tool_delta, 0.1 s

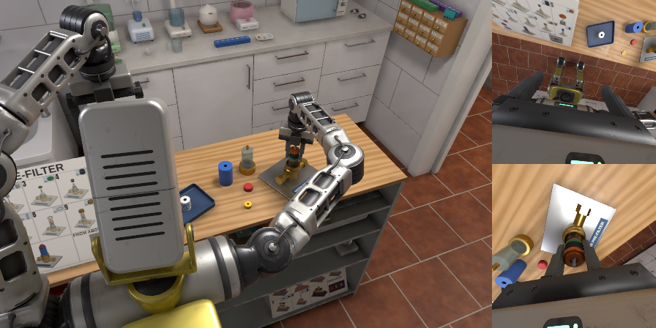R 170 822 923, 0 100 0, 97 0 -24, 33. L -273 467 616, 0 100 0, 94 0 35, 110. Base. Camera 931, 1 68 73, 100 -1 0

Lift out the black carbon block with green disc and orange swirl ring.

R500500494500500500496 L500500500 B500500500
